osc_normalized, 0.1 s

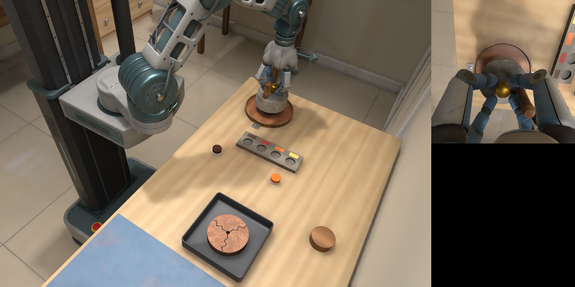R 409 326 112, 1 -1 -100, -63 -77 0, 38, tips 0 -28 157, 29 0 158, 0 29 157, -29 0 157. Base. Camera 671 -549 791, -32 60 -74, 86 51 5

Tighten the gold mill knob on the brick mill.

[0.000, 0.000, 0.000, 0.000, 0.000, 0.000, 0.63, 0.000, 0.006, 0.000, -0.012, 0.000, 0.000, 0.000, -0.009, 0.001, 0.000, 0.000, 0.000, 0.000, 0.000, 0.000]
